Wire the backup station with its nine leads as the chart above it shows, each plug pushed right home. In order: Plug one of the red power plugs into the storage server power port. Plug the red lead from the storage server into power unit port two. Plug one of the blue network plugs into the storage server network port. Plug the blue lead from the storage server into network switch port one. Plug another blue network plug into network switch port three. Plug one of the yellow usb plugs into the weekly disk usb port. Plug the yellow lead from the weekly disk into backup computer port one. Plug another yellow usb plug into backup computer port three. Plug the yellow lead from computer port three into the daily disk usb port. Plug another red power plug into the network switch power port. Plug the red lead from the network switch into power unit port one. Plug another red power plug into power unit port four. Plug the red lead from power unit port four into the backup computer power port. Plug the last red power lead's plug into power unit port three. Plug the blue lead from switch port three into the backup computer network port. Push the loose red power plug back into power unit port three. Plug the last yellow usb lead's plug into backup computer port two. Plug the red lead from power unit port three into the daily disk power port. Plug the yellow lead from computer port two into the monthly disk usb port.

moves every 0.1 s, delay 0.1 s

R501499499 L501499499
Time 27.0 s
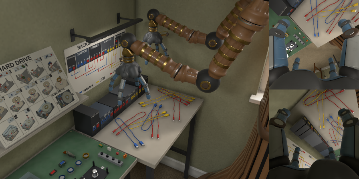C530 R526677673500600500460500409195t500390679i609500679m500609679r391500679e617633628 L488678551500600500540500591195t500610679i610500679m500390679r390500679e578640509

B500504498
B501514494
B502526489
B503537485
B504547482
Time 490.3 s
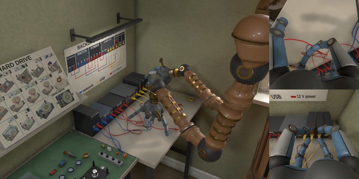C530 R523715664424545547564563543042t500469679i531500679m500531679r469500679e624704540 L515742555490599507453501412000t500506662i615500677m501493663r372500672e581710472

L492523477496500495500
L493519480497500496500
L494515484497500496500
L496510488
L497506492499500499500m499523480
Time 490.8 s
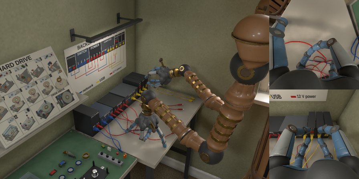C530 R523715664424545547564563543042t500469679i531500679m500531679r469500679e624704540 L511754544499600501453500412000t500506662i615500677m501493663r372500672e581710470

Lt500492492i508501496m499515486r495500496
Lt500505497i510502495m499499495r490500493
L501501499500500501500t500512500i526502484m499488500r483500486
Lt500513501i520500487m499485501r483500486
L501499500t500512503i516500489m499486503r489500490
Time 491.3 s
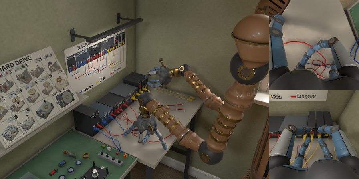C530 R523715664424545547564563543042t500469679i531500679m500531679r469500679e624704540 L510755542500600500453500412006t500514661i632500668m500488661r363500666e581710470

Lt500505501i509500492m500494501
Li506500495r494500494
Lt500499500m500501500
hold
L501498500
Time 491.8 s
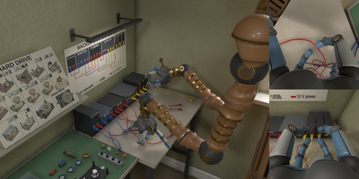C530 R523715664424545547564563543042t500469679i531500679m500531679r469500679e624704540 L510755542500600500453500412022t500521663i646500657m500479663r360500663e581710470

L504494504501499500500
L507489510502498500500
L512483517503493499500
L515480521503488499500
L510487513502491500500
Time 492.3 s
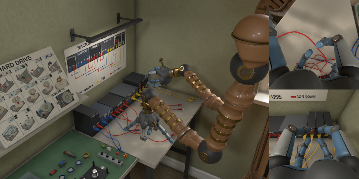C530 R523715664424545547564563543042t500469679i531500679m500531679r469500679e624704540 L515748550500600504463504407022t500521663i646500657m500479663r360500663e580709472

L504495504
hold
hold
hold
hold
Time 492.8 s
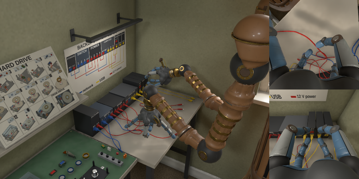C530 R523715664424545547564563543042t500469679i531500679m500531679r469500679e624704540 L516747551500600504465504406022t500521663i646500657m500479663r360500663e580709472

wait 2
Re503501504 L510489513502486498500
R500499499e507503506 L520479527505472497500
Re505502504 L522480531505466497500
L521487529505464496500
L520494528505462495500
